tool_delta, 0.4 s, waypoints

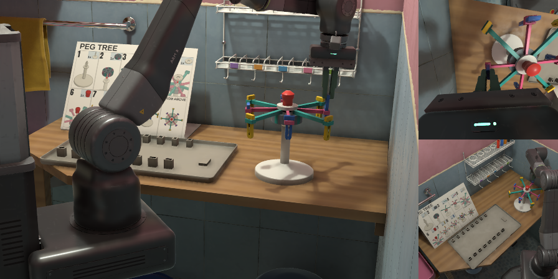R 308 383 1555, -3 100 0, -100 -3 6, 7. Base. Camera 609, 0 31 95, 100 -1 0

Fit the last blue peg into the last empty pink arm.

R500500511500500500493 B500500500
